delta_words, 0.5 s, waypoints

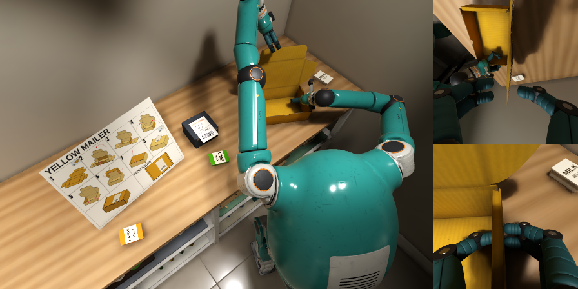R 406 958 857, -7 76 65, 99 -3 14, 7, tips 0 -20 126, 12 5 130, -12 4 130. L 228 681 894, 51 86 -3, -13 11 98, 34, tips 0 26 129, 12 -25 130, -12 -25 130. Base. Camera 976, 0 85 53, 100 0 0

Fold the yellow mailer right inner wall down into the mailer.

R left 8 up 3 away 1 tipaway 1 tipleft 2 open 20t500493503i500513500m500513501 L right 0t500500500i500500500m500499500 B500500500
